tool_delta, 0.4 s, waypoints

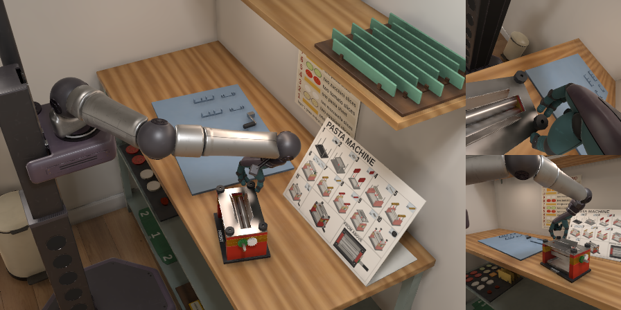R 43 1159 1214, 1 100 1, -73 0 69, 34, tips 16 22 124, 24 71 125, 6 72 125, -10 40 66, -21 39 60. Base. Camera 1290, -1 65 76, 100 1 0

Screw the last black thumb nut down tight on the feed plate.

R499501499499501406500t501499500i500501500m500500500r500500500l500500499 B500500500
